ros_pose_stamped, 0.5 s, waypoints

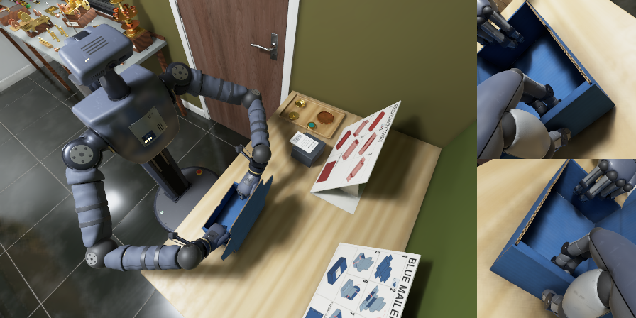R 512 -135 44, 2 3 -100, -8 100 3, 12, tips 15 33 123, 23 59 124, 6 60 122, -10 43 53, -22 42 50. L 489 88 43, 1 4 -100, 2 100 4, 3, tips 16 -36 124, 24 -55 123, 6 -54 123, -10 -43 56, -22 -42 51. Base. Camera 778 -205 969, -39 37 -84, 79 60 -9
right_pose: {position: {x: 0.5116, y: -0.1346, z: 0.0444}, orientation: {x: -0.040, y: 0.999, z: 0.017, w: 0.010}}
right_gripper: {position: 0.0115}
right_thumb: {thumb_x: 0.0154, thumb_y: 0.0328, thumb_z: 0.1226}
right_index: {index_x: 0.0229, index_y: 0.0590, index_z: 0.1239}
right_middle: {middle_x: 0.0060, middle_y: 0.0597, middle_z: 0.1217}
right_ring: {ring_x: -0.0098, ring_y: 0.0431, ring_z: 0.0533}
right_little: {little_x: -0.0222, little_y: 0.0420, little_z: 0.0505}
left_pose: {position: {x: 0.4888, y: 0.0885, z: 0.0429}, orientation: {x: 0.009, y: 1.000, z: 0.018, w: 0.003}}
left_gripper: {position: 0.0033}
left_thumb: {thumb_x: 0.0158, thumb_y: -0.0358, thumb_z: 0.1238}
left_index: {index_x: 0.0235, index_y: -0.0548, index_z: 0.1232}
left_middle: {middle_x: 0.0055, middle_y: -0.0536, middle_z: 0.1227}
left_ring: {ring_x: -0.0098, ring_y: -0.0432, ring_z: 0.0557}
left_little: {little_x: -0.0217, little_y: -0.0418, little_z: 0.0514}
base: {forward: 0.0000, left: 0.0000, turn_left: 0.000}

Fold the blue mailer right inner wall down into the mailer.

right_pose: {position: {x: 0.5101, y: -0.1341, z: 0.0298}, orientation: {x: -0.040, y: 0.999, z: 0.018, w: -0.002}}
right_gripper: {position: 0.0148}
right_thumb: {thumb_x: 0.0159, thumb_y: 0.0327, thumb_z: 0.1217}
right_index: {index_x: 0.0229, index_y: 0.0623, index_z: 0.1239}
right_middle: {middle_x: 0.0060, middle_y: 0.0626, middle_z: 0.1218}
right_ring: {ring_x: -0.0100, ring_y: 0.0428, ring_z: 0.0556}
right_little: {little_x: -0.0218, little_y: 0.0420, little_z: 0.0507}
left_pose: {position: {x: 0.4887, y: 0.0877, z: 0.0364}, orientation: {x: 0.009, y: 1.000, z: 0.017, w: 0.001}}
left_gripper: {position: 0.0000}
left_thumb: {thumb_x: 0.0149, thumb_y: -0.0667, thumb_z: 0.1088}
left_index: {index_x: 0.0200, index_y: -0.0386, index_z: 0.1152}
left_middle: {middle_x: 0.0054, middle_y: -0.0455, middle_z: 0.1185}
left_ring: {ring_x: -0.0100, ring_y: -0.0431, ring_z: 0.0559}
left_little: {little_x: -0.0212, little_y: -0.0418, little_z: 0.0513}
